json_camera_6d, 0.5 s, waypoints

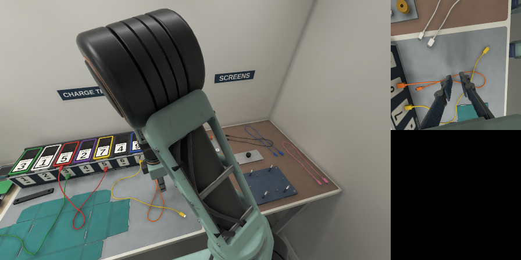R -145 236 671, 0 75 66, 39 61 -69, 24. Base. Camera 699, 0 -76 -65
{"arm": {"position": [-0.145, 0.236, 0.671], "rotation": [0.922, -0.254, 0.292, 0.387, 0.606, -0.694], "gripper": 0.024}, "base": [0.000, 0.000, 0.000]}

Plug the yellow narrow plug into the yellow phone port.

{"arm": {"position": [-0.077, 0.284, 0.617], "rotation": [0.950, 0.201, -0.240, -0.313, 0.622, -0.718], "gripper": 0.024}, "base": [0.000, 0.000, 0.000]}
